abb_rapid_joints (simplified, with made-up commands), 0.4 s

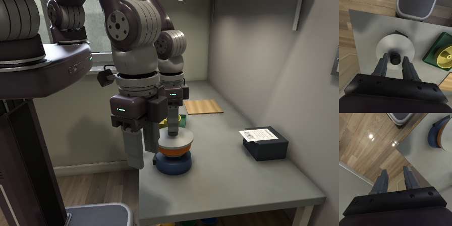R joints 33 15 42 100 0 23 0, 338 -374 201, 0 0 -100, 54 84 0, 43. L joints -44 52 23 66 -1 40 45, 412 -152 146, 1 0 -100, 0 100 0, 40. Torso joints 759. Base. Camera 363 -721 437, 7 91 -41, 100 -8 -2
T_ROB_R: MoveAbsJ [33.4,14.9,42.0,99.7,-0.4,23.4,-0.5], v10, fine, tool0;
T_ROB_R: g_MoveTo 42.8;
T_ROB_L: MoveAbsJ [-44.2,51.8,22.8,65.6,-0.6,39.5,44.6], v10, fine, tool0;
T_ROB_L: g_MoveTo 40.0;
Set_torso [758.6];
Set_base [0.0,0.0,0.0];

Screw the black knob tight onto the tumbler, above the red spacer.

T_ROB_L: MoveAbsJ [-44.2,52.1,22.7,65.2,-0.7,39.9,74.6], v10, fine, tool0;
